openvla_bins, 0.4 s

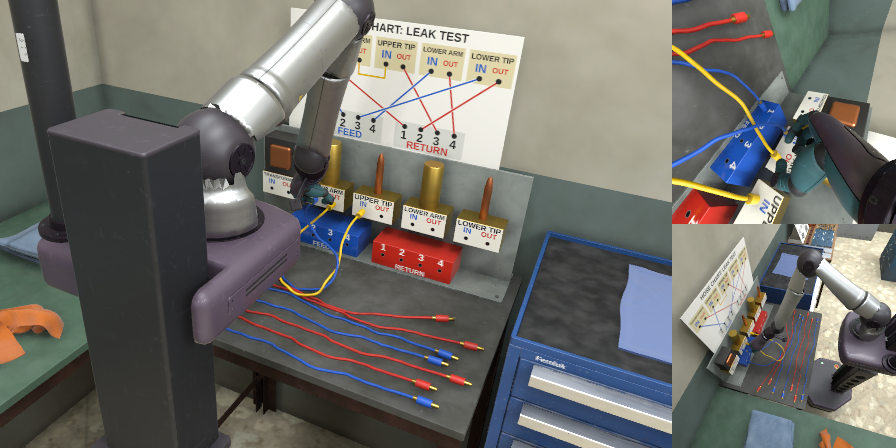R -38 -54 1460, 53 42 74, -79 -9 61, 15, tips 17 26 106, 17 68 108, 7 43 74, -10 40 66, -21 40 59. Base. Camera 802, 5 -88 -47

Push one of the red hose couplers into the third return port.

195 162 82 133 173 175 39 128 128 128 128 128 128 128 128 128 128 128 128 128 128 128 128 128 128
